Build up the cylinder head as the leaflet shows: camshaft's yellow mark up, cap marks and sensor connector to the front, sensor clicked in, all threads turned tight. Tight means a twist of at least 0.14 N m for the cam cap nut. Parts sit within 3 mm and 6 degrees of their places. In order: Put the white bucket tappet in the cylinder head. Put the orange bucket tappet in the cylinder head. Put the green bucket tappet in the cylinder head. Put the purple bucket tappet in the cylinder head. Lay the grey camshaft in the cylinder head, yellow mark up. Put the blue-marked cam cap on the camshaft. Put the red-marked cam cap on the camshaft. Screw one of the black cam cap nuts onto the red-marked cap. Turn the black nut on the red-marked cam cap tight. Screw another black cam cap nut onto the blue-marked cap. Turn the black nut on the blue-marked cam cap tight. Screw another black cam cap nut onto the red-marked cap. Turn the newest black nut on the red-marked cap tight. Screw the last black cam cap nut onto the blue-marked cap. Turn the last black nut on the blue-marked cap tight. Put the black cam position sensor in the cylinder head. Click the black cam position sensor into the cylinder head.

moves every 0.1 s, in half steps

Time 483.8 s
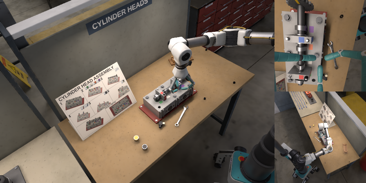C549 R533751460499600500534501406026t500481667i517510667m483509668e608692504

R590544513500388496500
R588552512501388497500
R589558514499388498500
R590562518499386498500
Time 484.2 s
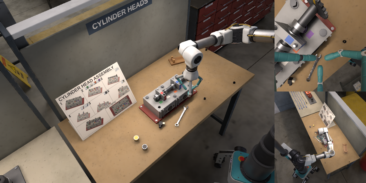C549 R549760463499600500585501448026t500481667i517510667m483509668e620694514

R592564517499386498500
R592564517499388498500
R592564517500388500500
R587560515500394500500
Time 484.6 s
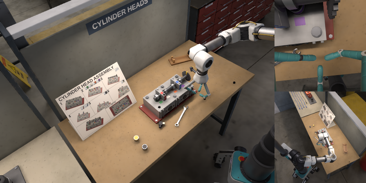C549 R565772467499600500599501514026t500481667i517510667m483509668e633696522

R580554512502404499500
R561540509502426499500
R542528506499450498500
R522514502499474498500
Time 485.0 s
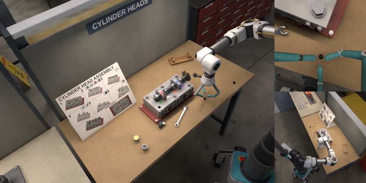C549 R575779469500600500585500553026t500481667i517510667m483509668e641695526

hold
R503498498500496500500
R501498497
hold
hold
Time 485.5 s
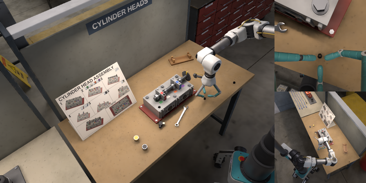C549 R575779469500600500583500556026t500481667i517510667m483509668e642695526

R501498497500490500500
R501498497500476500500
R502500499500458500500
R502506499500448500500
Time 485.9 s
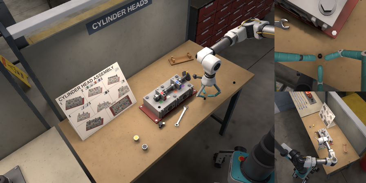C549 R575780469500600500576500566026t500481667i517510667m483509668e642695526

R503520498500458500500
R503534498
R502540496
R501536497
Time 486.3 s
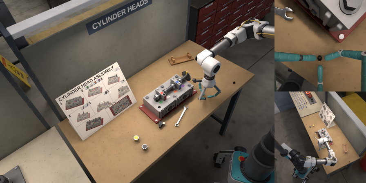C549 R576785469500600500562500578026t500481667i517510667m483509668e642696526

R501522497
hold
hold
hold
hold
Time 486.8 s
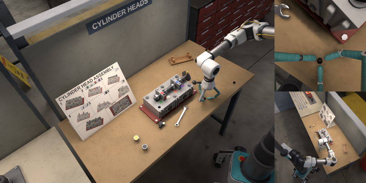C549 R576788469500600500562500578026t500481667i517510667m483509668e642697525

Rt500505500i496498500m504498500
hold
Rt500505500i496498500m504498500
Rt500505500i496497500m504498500
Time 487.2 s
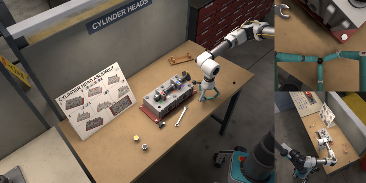C549 R576788469500600500562500578015t500487667i512507667m488507667e642697525

Rt500505500i496497500m504498500
Rt500505500i496498500m504497500
Rt500501499i498499499m502499499
Rt500504496i494497496m506496496
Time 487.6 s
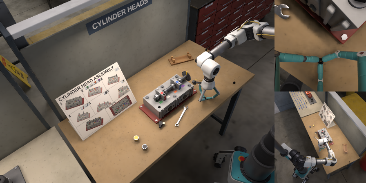C549 R576788469500600500562500578010t500490668i510506668m490506668e642697525

Rt500508494i490494493m510494493
Rt500509494i489494493m511494493
R501492497t500508496i490494494
R501482497
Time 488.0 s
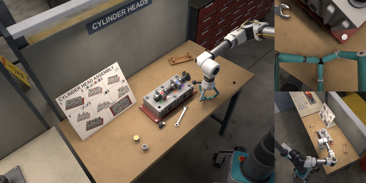C549 R576787469500600500562500578008t500491666i510506666m491506667e642697525

R497458499500488500500t500507497
R492432502500470500500
R484404504500444500500
R478382506502420499500
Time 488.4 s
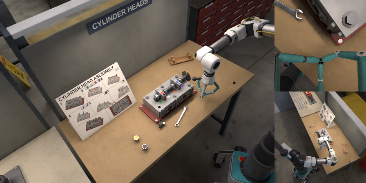C549 R574775470500600500544500590008t500491666i510505666m491506667e641693527

R467376507502404499500
R454380512500396500500
R441398517500394500500
R426418524500394500500
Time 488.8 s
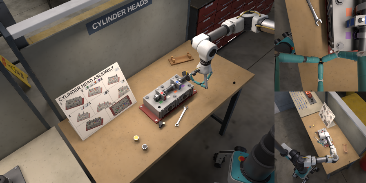C549 R565756473500600500484500599008t500491666i510505666m491506667e636683528

R413442529502394499500
R399462532502394499500
R388478538502394499500
R379488541500394500500
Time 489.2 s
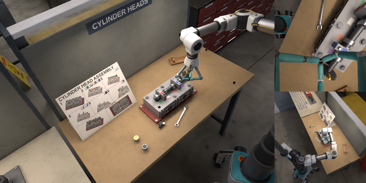C549 R547750479501600500428500569008t500491666i510505666m491506667e626678523

R380494540500400500500
R390496537501408502500i489495494m510493493
R413498529501426502500
R438498521502446503500
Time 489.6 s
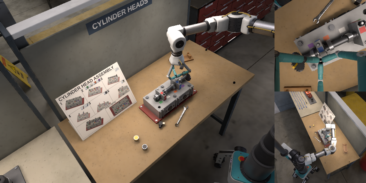C549 R529749485501600500403501525008t500491666i510506666m491506667e613675515

R463498512502468503500
hold
R496498500501494502500
hold
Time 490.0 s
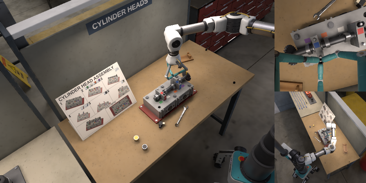C549 R525749487500600500401500514008t500491666i510506666m491506667e611675513

hold
hold
R502502496500492500500
R502508496500486500500
R504514495500480500500
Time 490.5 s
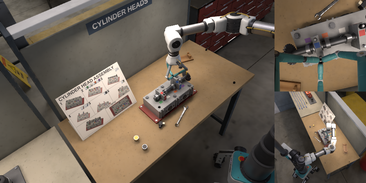C549 R525751487500600500400500509008t500491666i510506666m491506667e611675513

R504516495500480500500t500506498
R502516496500486500500
R502514496
hold
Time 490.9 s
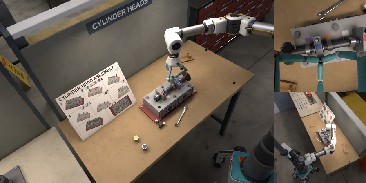C549 R526754486500600500400500501008t500491667i510506667m491506667e611676513

R502504496
hold
hold
R503500498500510500500
R503500498500526500500
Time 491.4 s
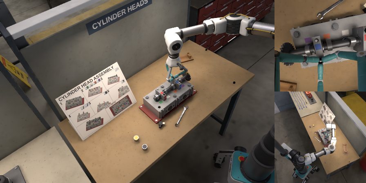C549 R525754486500600500400500504008t500491667i510506666m491506666e611677513

R503500498500552500500
R503500498500576500500
R502500499500604500500
R502500499500624500500
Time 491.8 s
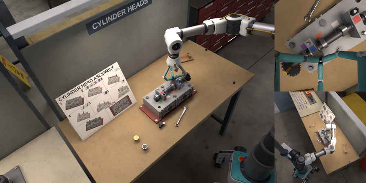C549 R525754486500600500413500550008t500491667i510506666m491506666e611677513

R502500499500638500500t500506496i489496494m509493494
R503500498500642500500
R503500498500644500500
R503500498500644500500
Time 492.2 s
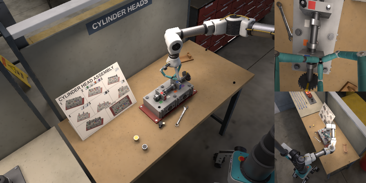C549 R525754486500600500480500598008t500491667i510505666m491506666e611678513

R504500500500644500500
R504500500500644500500
R504498500500646500500
R503498498500646500500
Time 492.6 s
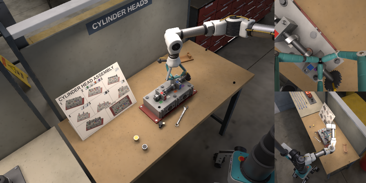C549 R525754486500600500562500578008t500490667i510505666m491505666e611680512

R503498498500644500500
R503498498500644500500
R503498498500644500500
R506498499500644500500
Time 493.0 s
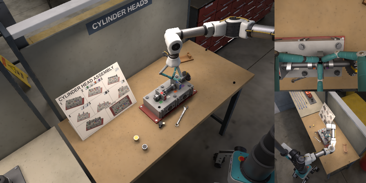C549 R525754486500600500600500504008t500490667i510505666m490505666e611681512

R505498497500644500500
R505498497500646500500
R503498498501646502500
R503498498501644502500
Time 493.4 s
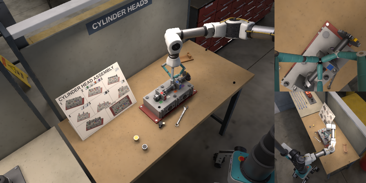C549 R525754486500600500567500426008t500490667i509505666m490505666e611683512

R503498498500644500500
R503498498500644500500
R503498498500644500500
R503498498500644500500
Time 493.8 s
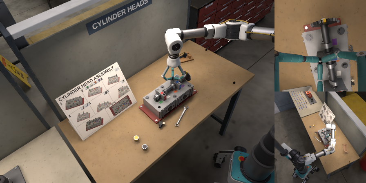C549 R525754487500600500487500401008t500490667i509505666m490505666e612685511

R503498498500644500500
R503498498500636500500
R503498498500596500500
R503498498500550500500
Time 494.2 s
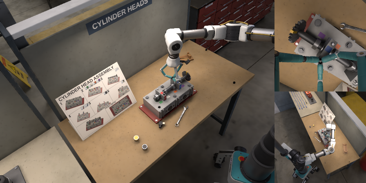C549 R525754487500600500425500433008t500491666i509506666m490506666e612688510

hold
hold
hold
R502496496500496500500t500505497i493496496m507495496
R502496496500492500500t500502499i497499499m503498499
